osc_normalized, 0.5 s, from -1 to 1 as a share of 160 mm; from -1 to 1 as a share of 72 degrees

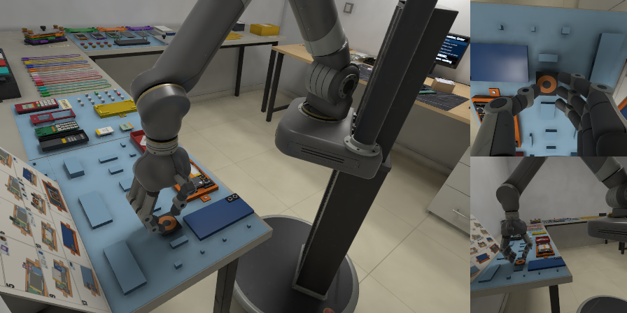R 322 473 50, 1 1 -100, 50 86 1, 30, tips 0 -28 176, 30 25 178, 0 26 178, -30 25 178. Base. Camera 47 863 534, 25 -79 -56, -92 -37 10

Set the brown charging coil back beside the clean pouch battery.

[-0.003, -0.006, -0.097, 0.000, 0.000, 0.007, 0.61, 0.000, 0.000, 0.000, 0.000, 0.000, 0.000, 0.000, 0.000, 0.000, 0.000, 0.000, 0.000, 0.000, 0.000, 0.000]
